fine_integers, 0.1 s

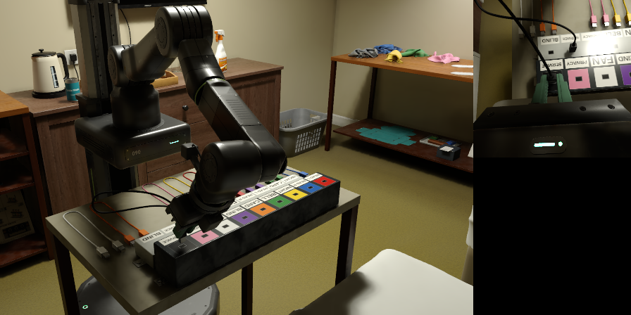R 626 -222 114, -61 0 -79, 0 100 0, 15. Base. Camera 1253 -632 566, -70 61 -38, 66 75 0
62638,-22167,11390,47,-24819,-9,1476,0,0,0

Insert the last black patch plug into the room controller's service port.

62621,-22184,10292,52,-24818,-21,0,4,2,0
